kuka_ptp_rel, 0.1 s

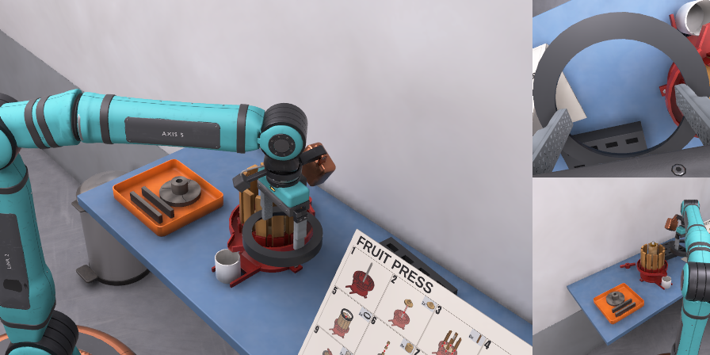R joints 27 -4 95 0 88 -39, 561 -254 220, 0 0 -100, -20 98 0, 101. Camera 114 -1301 1165, 30 75 -59, 93 -37 0

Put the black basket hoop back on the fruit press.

PTP_REL {A1 -2.08, A2 -0.06, A3 -1.93, A4 0.01, A5 1.89, A6 -3.05}
GRIP(103.4)
